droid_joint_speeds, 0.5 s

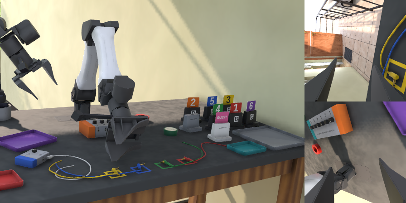R joints 75 4 106 33 84 -101, 199 123 144, 5 60 -80, -1 -80 -60, 75. L joints 4 29 116 -31 85 90, 610 202 73, 90 -15 -40, -40 3 -91, 58. Camera 1516 -207 434, -85 47 -22, 47 88 8

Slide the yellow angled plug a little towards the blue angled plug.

[0.00, 0.00, 0.00, 0.00, 0.00, 0.00, 0.01, -0.14, -0.39, -0.32, 1.33, -0.04, 0.59, 0.00]
